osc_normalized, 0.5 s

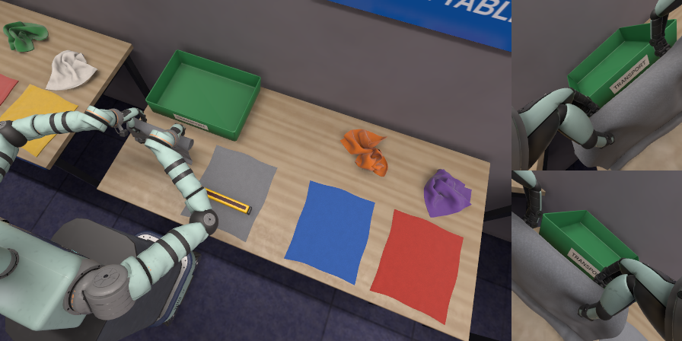R 583 -86 134, -1 14 -99, 100 0 -1, 33, tips 12 9 105, 17 55 105, 4 55 105. L 583 74 133, -1 -14 -99, -100 1 0, 32, tips 13 -12 105, 17 -56 106, 3 -57 105. Base. Camera 242 -551 1122, 32 13 -94, 37 -93 0

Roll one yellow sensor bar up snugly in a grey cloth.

[0.395, -0.001, 0.005, 0.000, 0.000, 0.000, 0.55, 0.000, 0.000, 0.000, 0.000, 0.000, 0.000, 0.000, 0.000, 0.000, 0.396, -0.005, -0.003, 0.000, 0.000, 0.000, 0.58, 0.000, 0.000, 0.000, 0.000, 0.000, 0.000, 0.000, 0.000, 0.000, 0.000, 0.000, 0.000]
